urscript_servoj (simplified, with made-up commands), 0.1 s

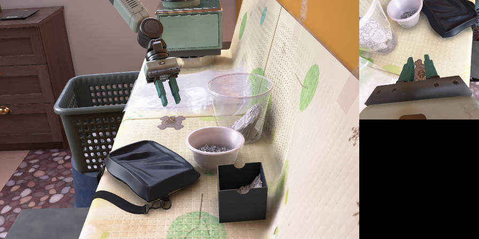R joints 48 75 50 107 25 -21 91, 590 -50 83, 65 27 -71, 38 -92 0, 28. Camera 1606 41 534, -89 -6 -45, -4 100 -6
servoj([0.8338, 1.3004, 0.8761, 1.8612, 0.4333, -0.3613, 1.5916])
rq_move(179)

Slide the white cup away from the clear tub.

servoj([0.8298, 1.3082, 0.8824, 1.8484, 0.4325, -0.3659, 1.5945])
